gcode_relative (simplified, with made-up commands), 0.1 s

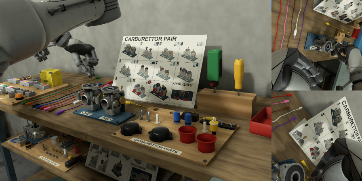R 626 120 983, 0 -43 -90, 100 -1 0, 0, tips 17 43 135, 18 58 135, 7 47 74, -11 45 66. L 576 362 1089, -58 -80 18, -27 39 88, 22, tips 15 -31 134, 25 -69 136, 6 -70 135, -11 -70 131. Base. Camera -33 -636 1204, 74 60 -30, 61 -79 -8

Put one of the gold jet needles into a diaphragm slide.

T1 G91 G1 X-0.4 Y2.2 Z-1.1
T2 G91 G1 X-0.1 Y-0.3 Z0.1 A0.0 B0.0 C0.0 S22.0
